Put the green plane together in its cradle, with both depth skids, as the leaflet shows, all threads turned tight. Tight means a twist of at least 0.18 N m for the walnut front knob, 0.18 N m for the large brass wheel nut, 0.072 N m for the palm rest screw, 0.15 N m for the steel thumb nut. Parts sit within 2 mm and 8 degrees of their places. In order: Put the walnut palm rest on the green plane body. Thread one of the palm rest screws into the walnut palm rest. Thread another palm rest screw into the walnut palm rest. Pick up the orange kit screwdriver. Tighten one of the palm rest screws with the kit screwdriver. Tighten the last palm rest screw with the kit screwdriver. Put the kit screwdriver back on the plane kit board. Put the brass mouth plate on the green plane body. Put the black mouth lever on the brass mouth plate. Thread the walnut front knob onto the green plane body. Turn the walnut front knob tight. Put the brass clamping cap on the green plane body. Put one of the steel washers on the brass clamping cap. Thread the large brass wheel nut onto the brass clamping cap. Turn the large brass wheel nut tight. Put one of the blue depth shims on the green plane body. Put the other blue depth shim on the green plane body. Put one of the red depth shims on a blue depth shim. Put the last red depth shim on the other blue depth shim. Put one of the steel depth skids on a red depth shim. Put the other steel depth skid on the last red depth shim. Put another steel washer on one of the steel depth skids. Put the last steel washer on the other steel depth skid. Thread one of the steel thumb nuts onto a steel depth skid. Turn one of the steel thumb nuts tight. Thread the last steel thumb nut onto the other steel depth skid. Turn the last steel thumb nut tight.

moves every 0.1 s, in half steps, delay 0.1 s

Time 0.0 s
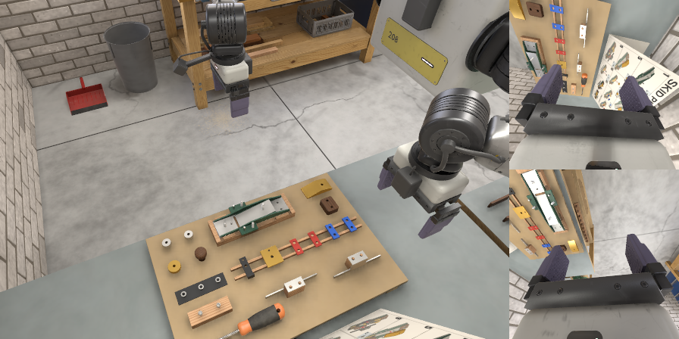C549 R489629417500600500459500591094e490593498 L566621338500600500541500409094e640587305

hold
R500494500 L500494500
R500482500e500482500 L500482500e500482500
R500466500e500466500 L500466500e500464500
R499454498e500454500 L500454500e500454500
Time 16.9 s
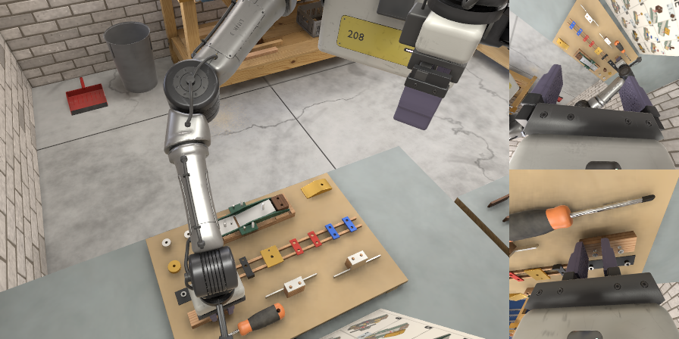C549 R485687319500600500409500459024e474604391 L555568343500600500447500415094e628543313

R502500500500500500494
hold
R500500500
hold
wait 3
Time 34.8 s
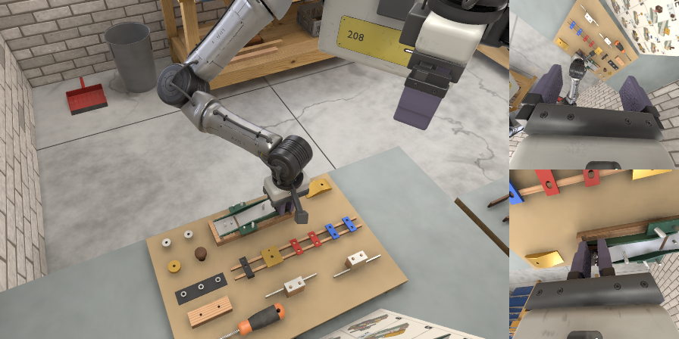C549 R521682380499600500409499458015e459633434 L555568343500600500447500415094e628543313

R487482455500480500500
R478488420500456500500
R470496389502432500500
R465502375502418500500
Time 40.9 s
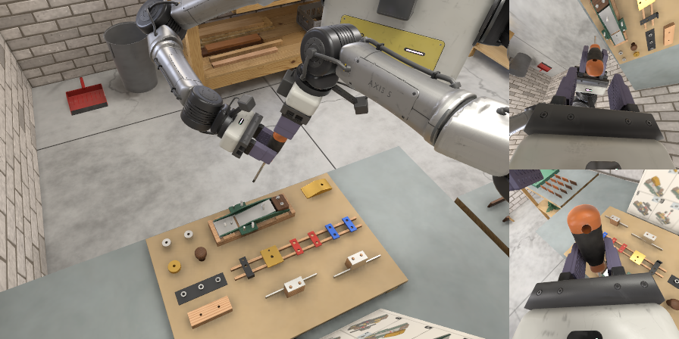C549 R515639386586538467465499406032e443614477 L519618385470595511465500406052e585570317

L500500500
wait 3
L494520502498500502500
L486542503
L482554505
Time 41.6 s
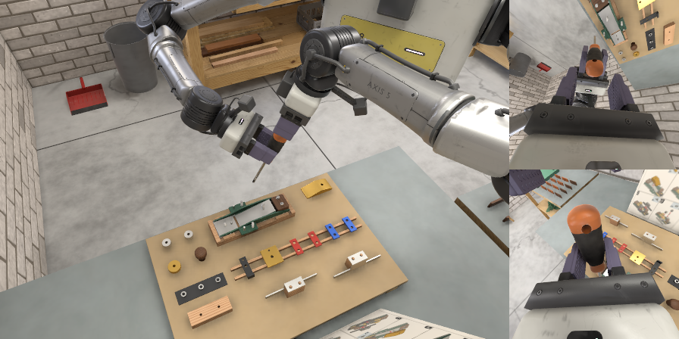C549 R515639386586538467465499406032e443614476 L517622385470595511465499406052e584573318

L484554505e483532511
L486544503e490522505
L490530503
L496516502
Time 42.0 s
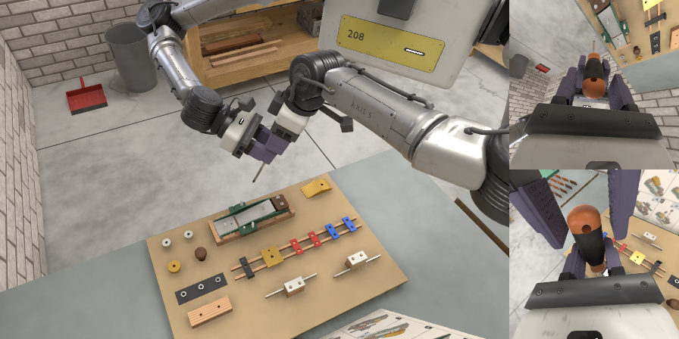C549 R515639386586538467465499406032e443614476 L514632386470595511465499406052e581578320

hold
hold
L500498500500500500460
L500498500500500500460
L500500500500500500460
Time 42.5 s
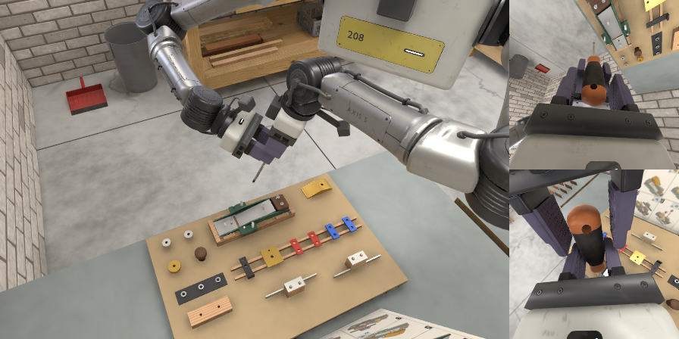C549 R515639386586538467465499406032e443614476 L514632386470595511465499406051e581579320

hold
L500500500500500500460
L500500500500500500462
hold
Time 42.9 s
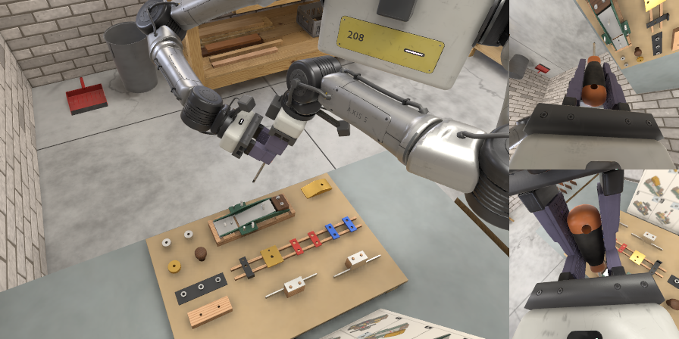C549 R515639386586538467464499407032e443614476 L514632386470595511465499406032e581579320

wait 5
R500500500500500500520
hold
hold
hold
hold
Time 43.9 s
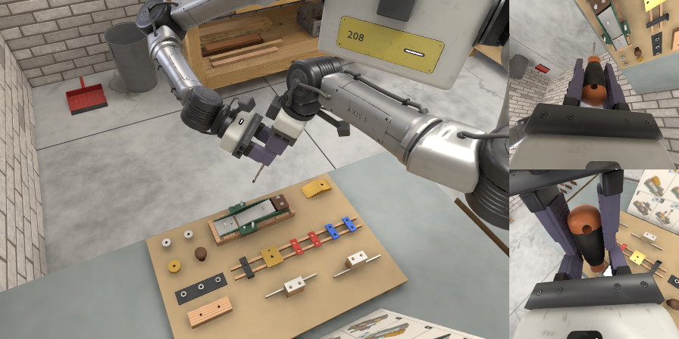C549 R515639386586538467464499407052e443614476 L514633386470595511465499406032e581579320

hold
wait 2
R483494509
R463490515
R448502520504500504500e492466527
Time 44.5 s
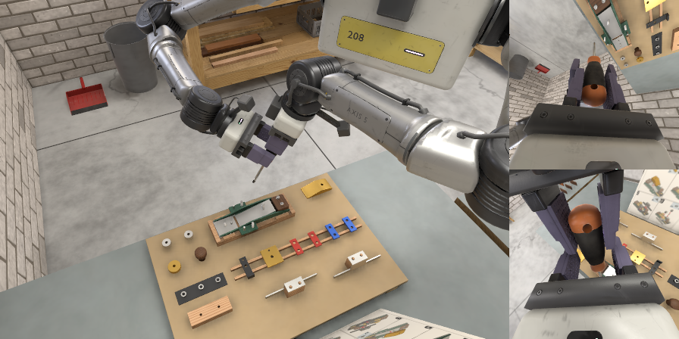C549 R511638388586538467464499407052e442612479 L514633386470595511465499406032e581579320

R446524520505500510500 L500498500500498500500
R457556515510500525500 L500498500504484496500
R475586510517500539500 L504496502509466493500
R486596505517500543500 L506494502513440485500
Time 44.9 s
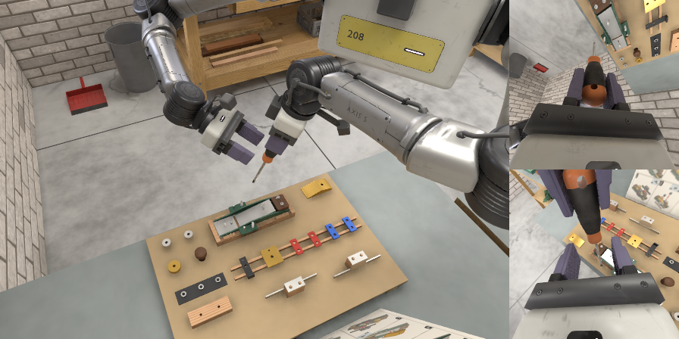C549 R502649391578555471465500406052e441608481 L514632387471595510477503403032e580580320

R490594503515500539500 L508494505518418479500
R492574503512500529500 L508500507518408479500e485512509
R496548502507500519500 L508504507516406479500
R498522500503500508500 L506508502513404481500
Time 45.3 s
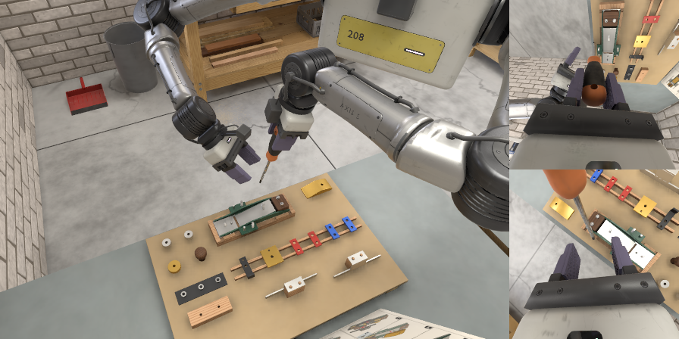C549 R500666392564573476465500406052e442612477 L516632388481598506542514410032e577583322

R500506500 L504512500511404483500
L504512500509404483500
L504512500505404482500
L502510500503402484500e485512513
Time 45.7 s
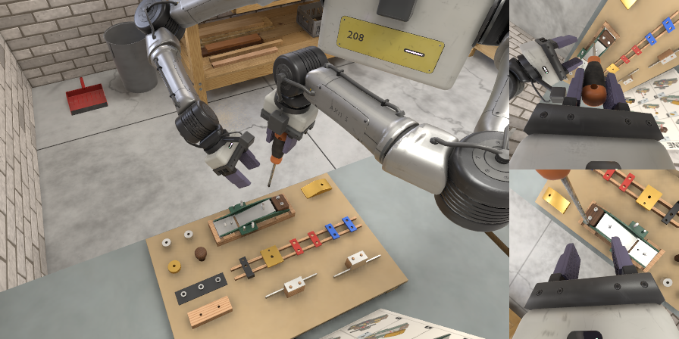C549 R500666392563574477465501406052e442613477 L517634388492600502592509462032e574588325

L502508500501406486500
L502506498499428490500
L502504498499452492500
R500500500 L500502500500476496500
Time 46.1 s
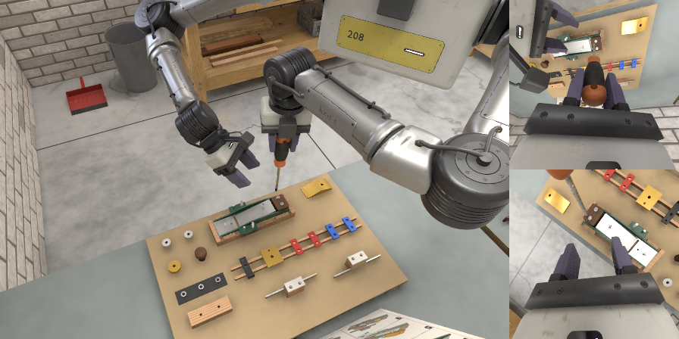C549 R500666392563574477465501406052e442612477 L517636387500600500599500516032e572590327

L500500500500492500500
L500500500
hold
hold
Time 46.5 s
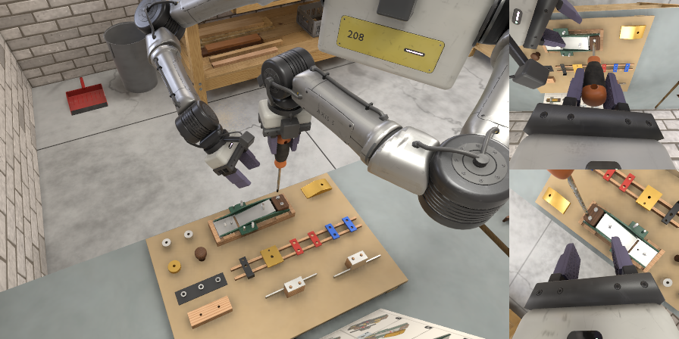C549 R500666392563574477465501406052e442612477 L517636388500600500598500520032e572591327

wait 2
L502514498
L502528498500500498500
L502530498
L500522498500508500500
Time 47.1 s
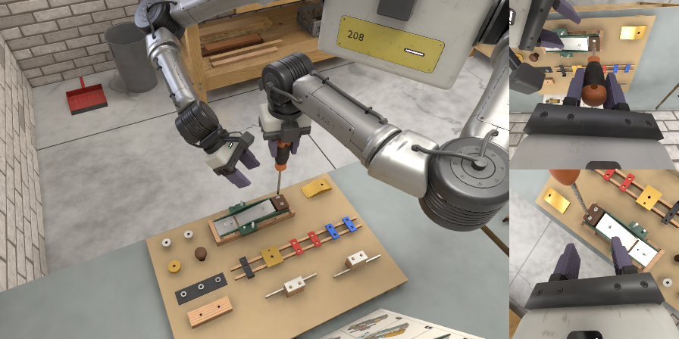C549 R500666392563574477465501406052e442612477 L518641387501600500598499520032e573593327

L500512498500550500500
L500510500500594500500e496480498
L500508500500616502500e494472498
L500508500500620500500
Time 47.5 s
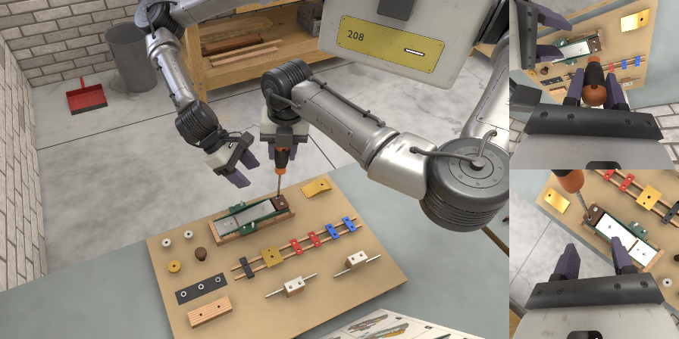C549 R500666392563574477465501406052e442612477 L517641387500600500593500463032e572589327

L500508500500620500500
L502508500500620502500
L502508500500620502500
L500508500500620500500e496480500
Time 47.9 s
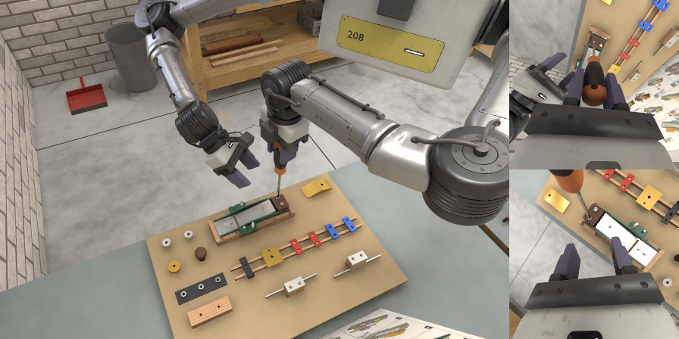C549 R500666392563574477465501406052e442612477 L517641387500600500529500404032e572586326

L500508500498620500500e494480502
L500508500498620500500e496480500
L500508500500620500500e496486502
L500508498500620500500e496484502
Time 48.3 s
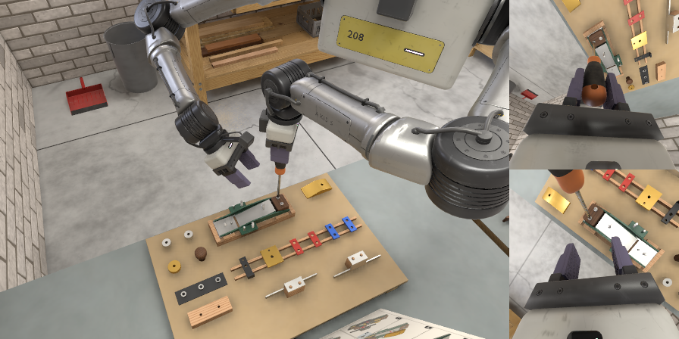C549 R500666392563574477465501406052e442612477 L517641387500600500443500418032e571581327

L500508500500620502500
L502508500498620502500
L502508500498620502500
L500508500498620502500
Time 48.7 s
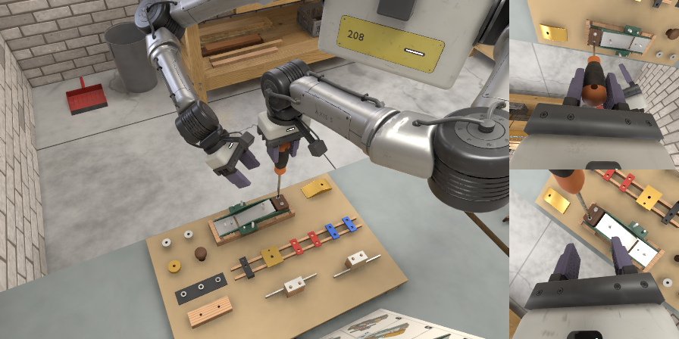C549 R500666392563574477465501406052e442612477 L517641387500600500402500482032e570578327

L500508500500620500500
L500508500500622500500e496484502
Re496494498 L500508500500622502500e496484504
L502508500500620502500
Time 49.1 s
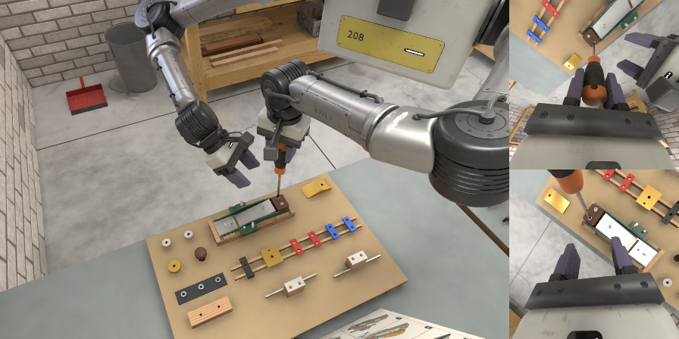C549 R500666392563574477465501406052e442612476 L517641387501600501424500565032e569575327

L500508500498620502500
L500508500500620502500
L500508500500620502500
L502508500500612502500e498490502
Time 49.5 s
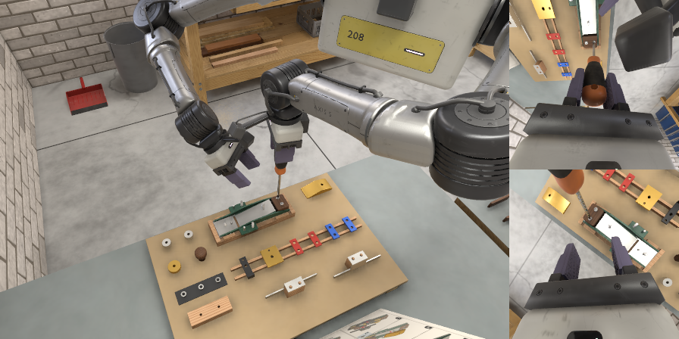C549 R500666392563574477465501406052e442612476 L517641387501600501514499599032e569573328

L500508500500572502500
L500508500
hold
hold
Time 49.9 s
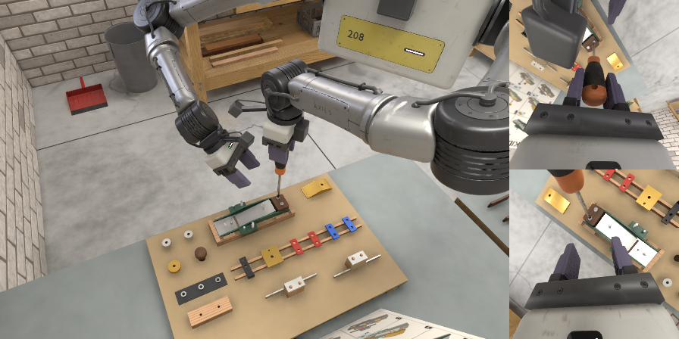C549 R500666392563574477465501406052e442611476 L517642387501600501544499590032e568572328

L500498500
L500492500500498502500
L500490500500482500500
L500494500500460500500
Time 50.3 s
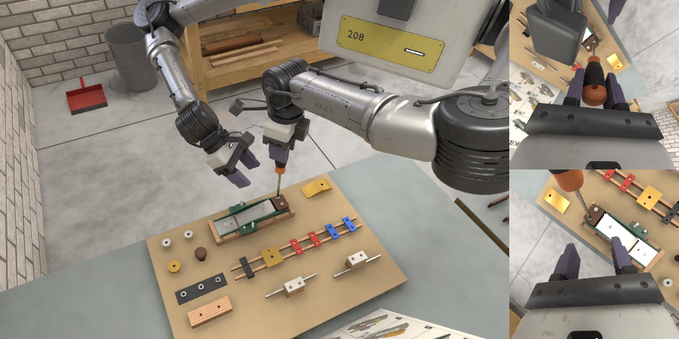C549 R500666392563574477465501406052e442612476 L517640387500600500536500593032e569571328

L500496500498428500500
L500498500498402500500
L500498500500390500500e502502498
L500498500500388500500
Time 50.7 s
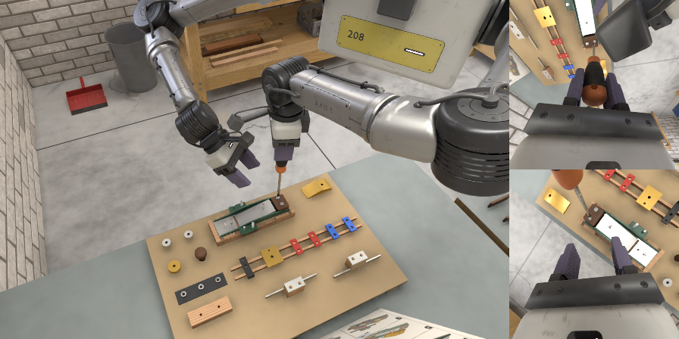C549 R500666392563574477465501406052e442612476 L517640387500600500475500597032e569572327

L500496500500388500500
L500496500500388500500
L500498500498390500500e498502502
L500498500498388500500
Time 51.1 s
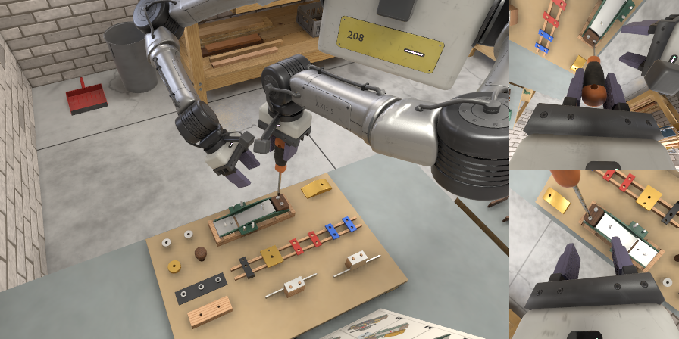C549 R500666392563574477465501406052e442612476 L518639387500600500411500546032e569573327

L500498500500388500500
L502498498500388500500e502504498
L500500500500388500500
L500502500500388500500
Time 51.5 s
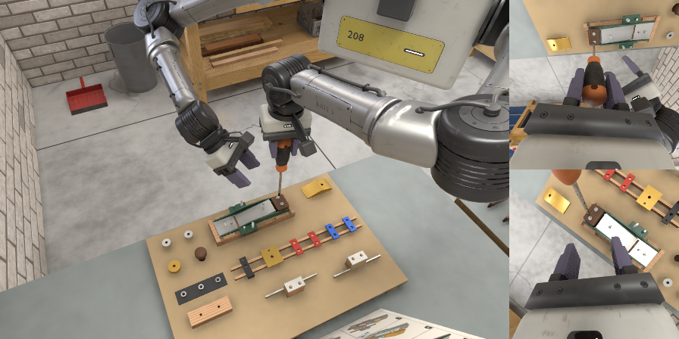C549 R500666392563574477465501406052e442612476 L518639387501600500407500464032e570574327

L500504500500388500500
L500504500500388500500
L500502500500388500500e504508496
L500502500500388500500
